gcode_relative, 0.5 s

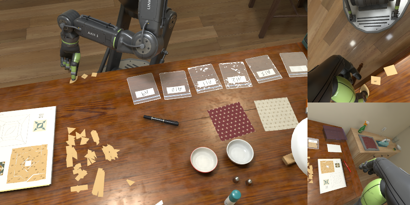R 449 72 514, 0 0 -100, 100 0 0, 96, tips 15 -12 123, 21 106 124, 4 106 125, -13 107 122, -28 104 102. L 349 37 -7, 68 37 -63, 41 52 75, 16, tips 15 -24 124, 15 -67 125, 6 -43 74, -10 -40 66, -21 -39 59. Camera 749 675 846, -46 -30 -83, -55 83 0

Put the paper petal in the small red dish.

T2 G91 G1 X-5.1 Y-5.1 Z2.9 A0.0 B0.0 C0.0 S7.4
T2 M100 (thumb) 0.5 -2.2 0.0
T2 M100 (index) 0.1 2.6 -0.6
T2 M100 (ring) 0.2 0.1 -0.9
